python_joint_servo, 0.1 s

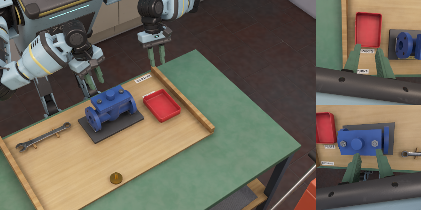R joints 113 25 -57 103 -100 108 62, 514 -82 232, 24 18 -95, 20 -97 -13, 30. L joints 114 41 -63 115 -104 102 58, 518 174 209, 39 -6 -92, -17 -99 -1, 30. Torso joints 393. Base. Camera 1468 -558 1341, -52 41 -75, 57 82 5
right.servo_j([1.964, 0.434, -0.991, 1.805, -1.737, 1.876, 1.083])
right.gripper.move(0.030)
left.servo_j([1.981, 0.714, -1.102, 2.006, -1.815, 1.786, 1.016])
left.gripper.move(0.030)
torso.move(0.393)
base.move(0.000, 0.000, 0.000)

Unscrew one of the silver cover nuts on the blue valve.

right.servo_j([2.036, 0.407, -1.102, 1.682, -1.658, 1.893, 1.118])
left.servo_j([1.981, 0.716, -1.101, 2.008, -1.815, 1.786, 1.015])
